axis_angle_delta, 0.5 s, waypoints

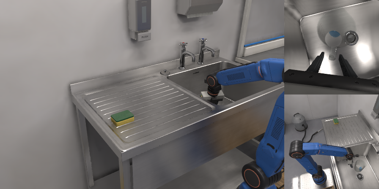R 215 -522 714, -11 -24 -96, -91 41 0, 60. Camera 1292 434 1550, -47 -76 -45, -85 53 -1

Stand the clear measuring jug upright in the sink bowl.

position: 0.7 1.8 10.8; rotation: 0.92 -0.40 -0.03 1.2; gripper: 7.9
